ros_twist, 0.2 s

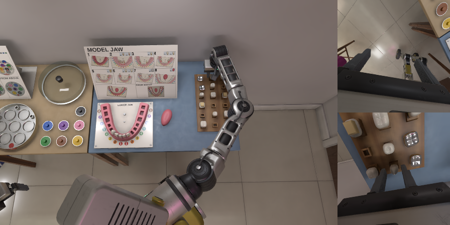R 400 -632 54, 0 -1 -100, 60 80 -1, 37. L 414 375 259, 0 0 -100, 0 -100 0, 110. Base. Camera 60 -99 1207, 26 -19 -95, -61 -79 -1

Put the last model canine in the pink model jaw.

right_twist: {linear: {x: 0.003, y: 0.001, z: -0.059}, angular: {x: 0.00, y: 0.00, z: 0.00}}
right_gripper: {position: 0.038}
left_twist: {linear: {x: 0.000, y: 0.000, z: 0.000}, angular: {x: 0.00, y: 0.00, z: 0.00}}
left_gripper: {position: 0.110}
cmd_vel: {linear: {x: 0.000, y: 0.000}, angular: {z: 0.00}}
